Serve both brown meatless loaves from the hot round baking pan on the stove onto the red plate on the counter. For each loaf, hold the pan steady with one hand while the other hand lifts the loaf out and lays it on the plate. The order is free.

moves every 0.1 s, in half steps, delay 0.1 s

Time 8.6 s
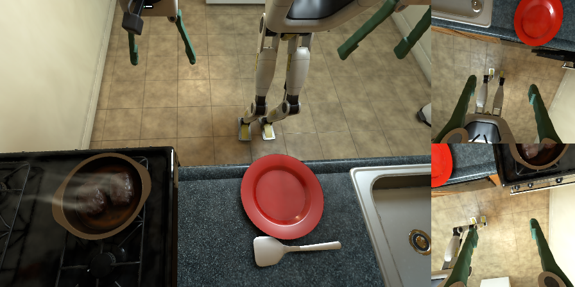C567 R476601349500600500400500493124e466509421 L597589346500600500400500493124e665505376

hold
R500504500 L500504500
R500516500e496520496 L500516500e500514497
R500530500e491538495 L501530499e501528496
R500540500e490550493 L501540499e501540493
R499546499500500500500e490554493 L499546499501500501500e504544490
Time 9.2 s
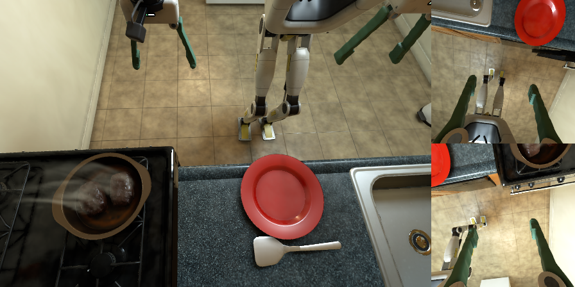C567 R476607349500600500400500493124e464516421 L597594346500600500400500493124e666510375

R500554500e488558492 L500554500e504552484
R500552500e490556493 L500552500e504554481
R500544500e493550496 L500544500500500500500e502552483
R500540500e496546496 L500540500e500548486
R500540500e496546496 L500540500e500548486
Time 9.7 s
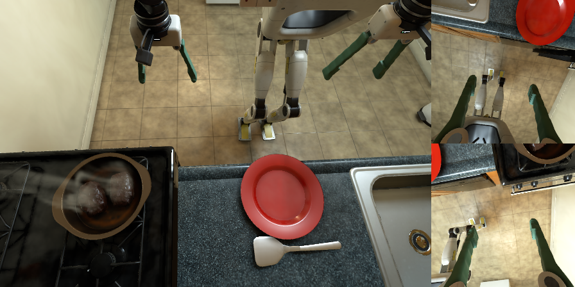C567 R476620349500600500400500493124e461531420 L597607346500600501400500493124e667523370

R500542500e496546496 L500542500e500548486
R500542500e496546496 L500542500e500548486
R500544500e494548495 L500544500e501548484
R500542500e494546497 L500542500e501546487
R500540500e496546496 L500540500e501546487
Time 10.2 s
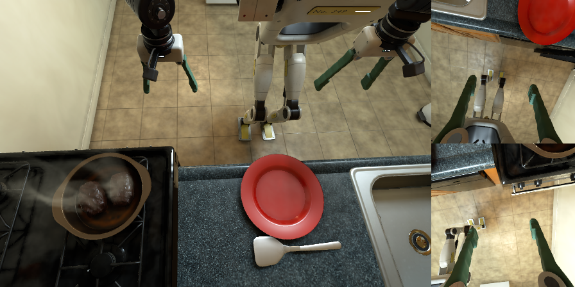C567 R476631349500600500400500493124e460543419 L597619346500600501400500493124e668536366

R500540500e496546496 L500538500e500546486
R500540500e494546497 L500540500e501548484
R500536500e496544499 L500536500499500499500e500544489
R501526501e499540501 L500526503e500536494
Re500524503 L500512503e500520500
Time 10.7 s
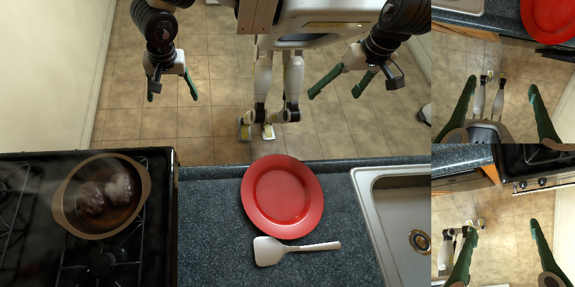C567 R476641349500600500400500493124e459555419 L597628346500600500400500493124e668548363

hold
R500500500
L500502500500500500500
hold
L499502499500500500460
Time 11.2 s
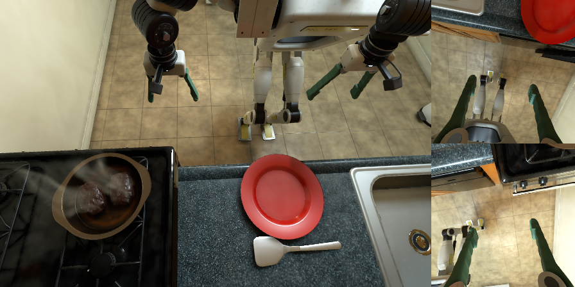C567 R476641349500600500400500493124e459556419 L597628346500600500400500493124e668548363

R488502492499502499500e504494501 L489514498497498506460
R474502478496504499500e511484500 L474530492495496514460e521512484
R459502464494506500500e518476495 L459542486494492521460e530524474
R449504455493508499460e518478490 L447548480492490529460e533542462
R439504448491510497460e507496484 L438548478490488534460
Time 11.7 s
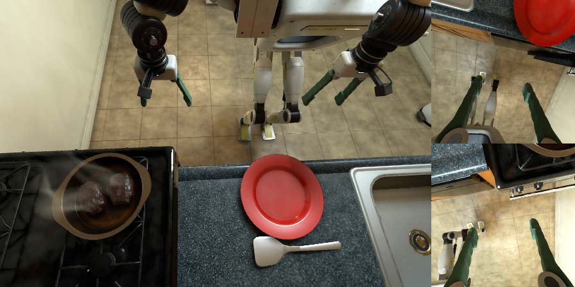C567 R468641342501600497400501497124e462552417 L589636344486599495402486489084e672554358

R433504443489512498460e492512479 L436542475488488536460
R430506440486512498460e487518476 L436534475490488537467
R430506440486514498460 L438528475490488537500
R430506440486514498460 L443522473487486537500
R430504440487514499460 L444518472487486537500
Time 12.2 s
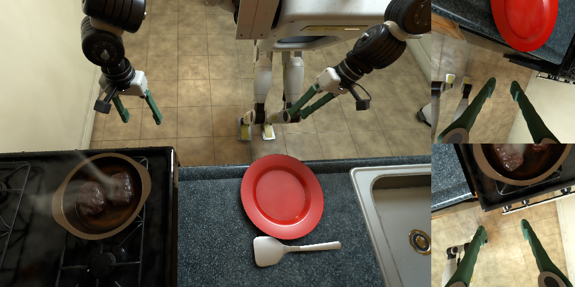C567 R450643327504599486400505509071e460556410 L573645337458589482413455481037e679568348

R430504440487514499473 L445514471490488537500
R432504438486514498500 L450510469490488537500
R432506438486514498500 L454506467487488537500
R430506440486516498500 L457504467487486537500
R429506439486516498500 L457502467488486536500
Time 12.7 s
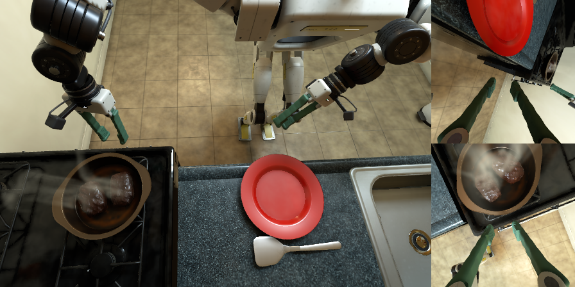C567 R432644311504597475403510521044e458562400 L560648329435569468435428478037e683583342

R429506439486514498500 L456498465488488536500
R430508440487512499500 L456496462487488537500
R434508441489512498500 L459496459487488537500
R439508445489512498500 L459500459488488533500
R443508452490512499500 L459508459490490529500e491572492
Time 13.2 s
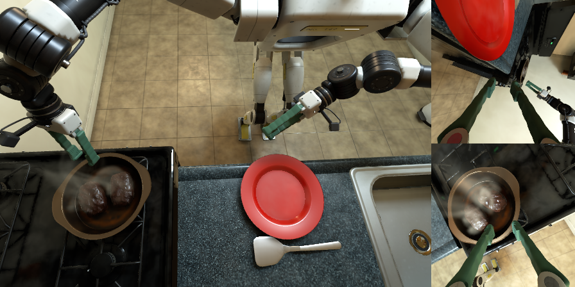C567 R414646296504594465406515530044e459570384 L548647319422542454463409480037e683602337

R451506456490508499500 L456522465494494519500e476542497
R455506460493506499500 L457538470e459504500
R461506466494504500500 L460540476497500503500e453482503
R468506473 L464534477e451478506
R480500484 L475518485e469484504
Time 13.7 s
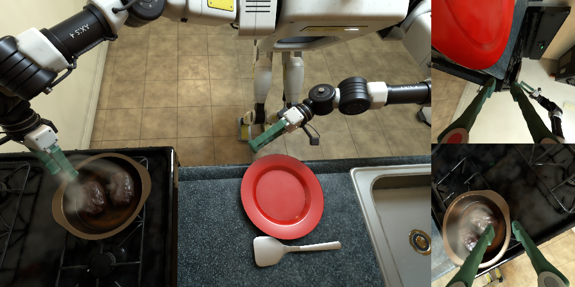C567 R403647286503592461408518534044e463580370 L537655311420534450471406482037e673604337

R491502495 L491510495e487496502
Le500498500
hold
hold
R500510500
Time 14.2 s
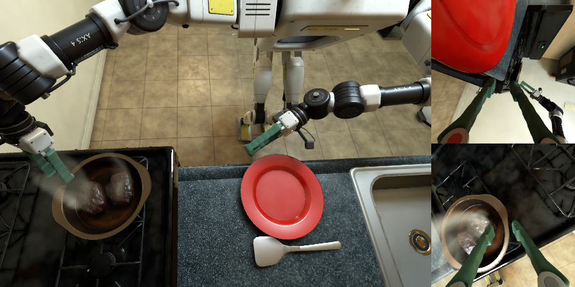C567 R402647285503592460408517534044e463582369 L536656310420534451471406482037e672603338

R501524499
R503532500
R500534500
R499530501
R501528501
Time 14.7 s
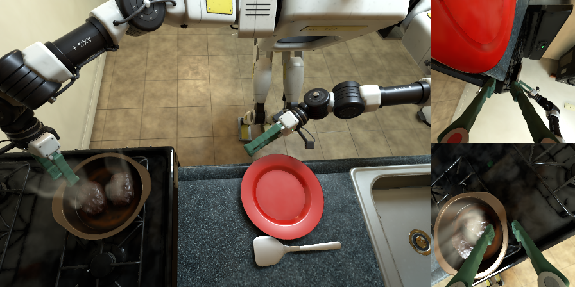C567 R402655285503592460408518534044e461584370 L536656310420534451471406482037e672603338

R500522500
R500518500
R500512500
hold
hold
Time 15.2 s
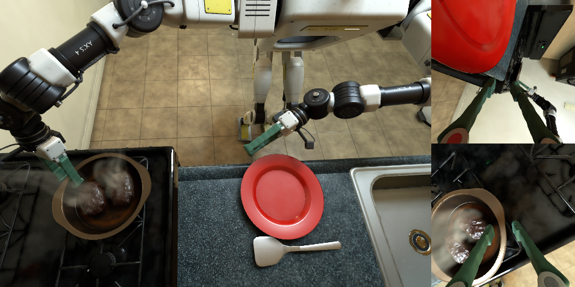C567 R402659285503592460408517534044e460585371 L536656310420534451471406482037e672603338

R500500500500500500460
R500500500501500499460
R500500500500500500460
R500500500501500501460 L500500500
hold
R500500500500500500500
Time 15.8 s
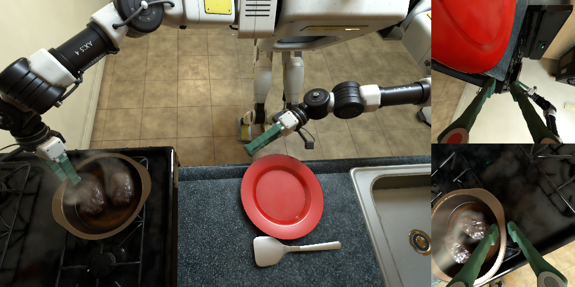C567 R402659285503592461407517534013e460586370 L536656310420534451471406482037e672603338

hold
R504500501
R516500504 L500500500
R530500506
R538500509
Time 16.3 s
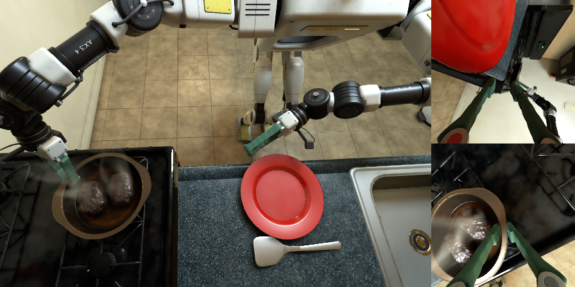C567 R404659286503592460408518534012e459583374 L536656310420534451471406482037e672603338

R547500511
R554500512
R564500514
R568500515
R571500515
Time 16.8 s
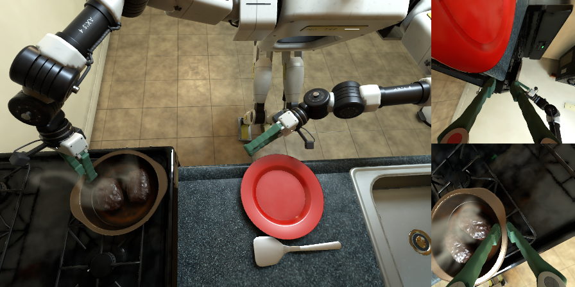C567 R419659289503592460408518534012e454578387 L536656310420534451471406482037e672603338

R571500518
R573500516e491490536
R573500516
R571500518
R571502518
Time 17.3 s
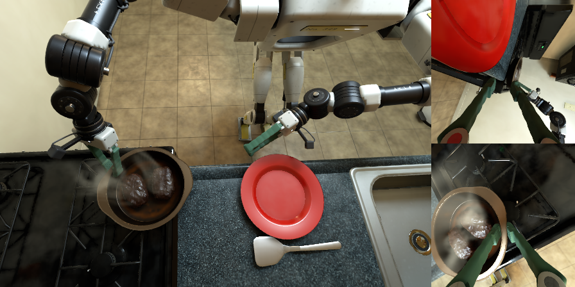C567 R438657293502591460408518534010e451576398 L536656310420534451471406482037e672603338

R568504515
R567498513
R566498515
R563502515
R556508511
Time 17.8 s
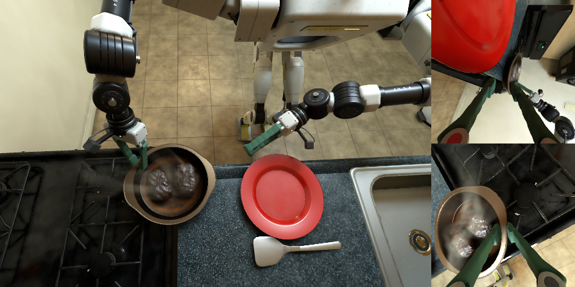C567 R455658297503592460408518535010e449577401 L536656310420534451471406482037e672603338

R550512511
R544512511
R540510510
R534510507
R530510506
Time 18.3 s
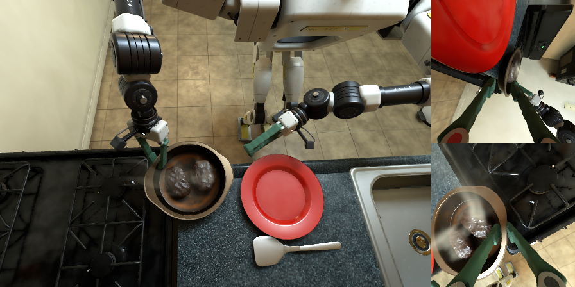C567 R468661300504592461408518534010e449578401 L536656310420534450471406482037e672603338

R526508505
R521506504
R513502504
R506500503
hold
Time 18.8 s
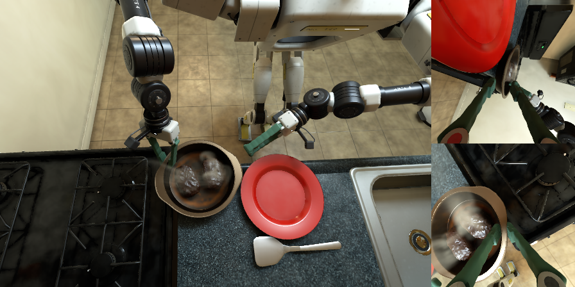C567 R473663301504592461408518534010e449578401 L536656310420534450471406482037e672603338

hold
hold
Le508518497
Le513534495
Le508540497
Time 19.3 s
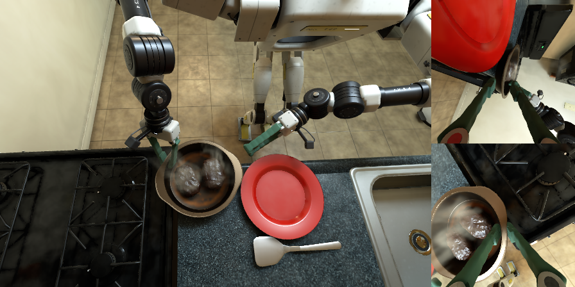C567 R473663301504592461408518534010e449578401 L536656310420534451471406482037e673607337

R500498500500500503533 L497500497e508540497
L487502491500498500500e496540499
L477506484
L472508480500498500500
L472508480
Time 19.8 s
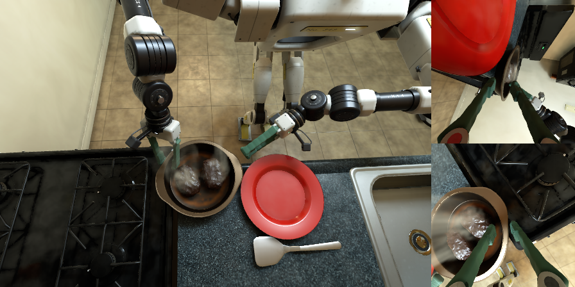C567 R473662301503592461408517534043e449577401 L532657307421534450471406482037e670614337

L474508484501498501500e477520504
R500498500 L480508486e483528503
R500486500 L483508489e486528503
R500472500 L487508491e489522503
R500460500 Le493514502
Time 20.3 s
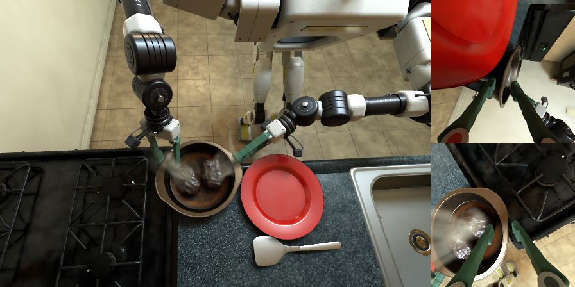C567 R473659301503592460408517534044e450576401 L527660303421534449472406481037e665620338

R503460500500496500500 L499500499499500499464
R513470498500484500500 L500500500
R520484497499472501500
R521492495497466503500
R522492494496464502500
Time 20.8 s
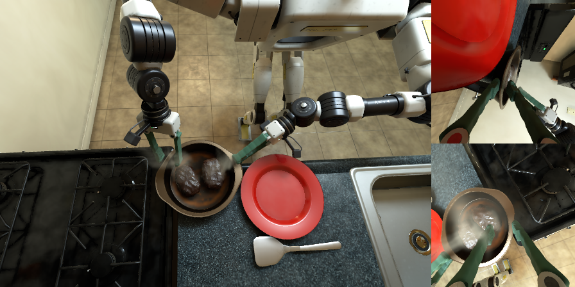C567 R476653300508591460403516517044e451573402 L527660303421535449471406481005e665620338

R524492495497462500500
R525492496496462502500
R523492496496462502500
R521494495496464502500
R521496495496464502500
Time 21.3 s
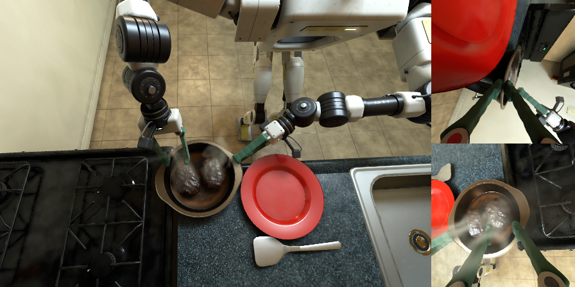C567 R482651299521590462403515483044e451573401 L526660303421534449471406481004e665621338

R523496496496462502500
R521496498497462500500
R521496498497464500540
R523496496496464502540
R521498498496462502540
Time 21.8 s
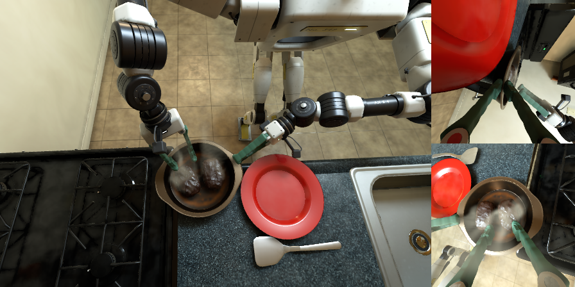C567 R488650298531590469414513451044e454570398 L526660303421534449471406481004e665621338

R520498497496462502540
R520500497496464502540
R520500497496464502540
R521502498497462503534
R521500498497462503500
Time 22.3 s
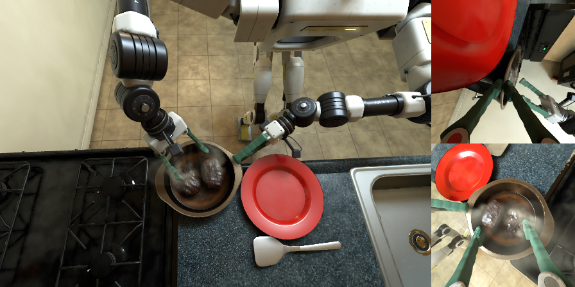C567 R494650297539589478436509424108e459566391 L526660303421534449471406481004e665621338

R521500498496464502500
R520502497496464502500
R518502498496462502500
R520502497496462502500
R521502498497464500500
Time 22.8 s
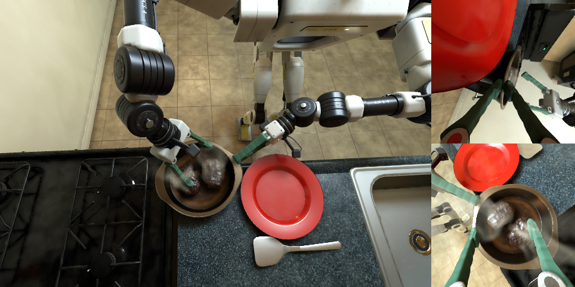C567 R499650297543590490466505406114e466562383 L526660303421534449471406481004e665621338

R521502498497464500500
R521502498496464502500
R521502498496464502500
R523502496496464502500
R523500496497464503500
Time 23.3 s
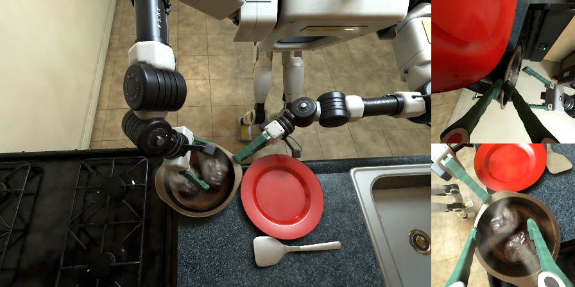C567 R505651296544590502499502400114e475558374 L526660303421534449471406481004e665621338

R524502498497464503500
R523502496496470502500
R516502498497476500500
R508500500
R503500500500496500500
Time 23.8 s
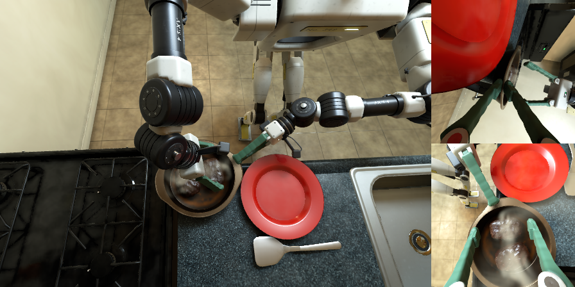C567 R509651295541591510524500403114e483556367 L526660303421534449471406481004e665621338

hold
hold
R500516497
R498532496500502500500
R498540496
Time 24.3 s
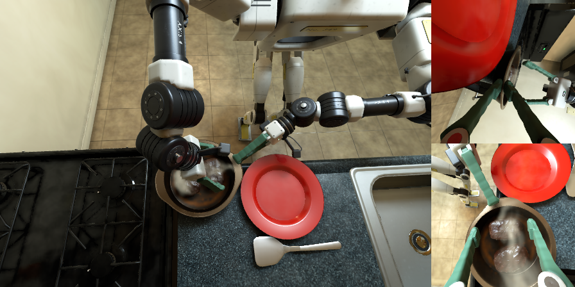C567 R509654295541591510524500403114e482558366 L527660303421534449471406481004e665621338

R499540499499502501500
R499536499
R500532500499502499500
R500530500
R500526500
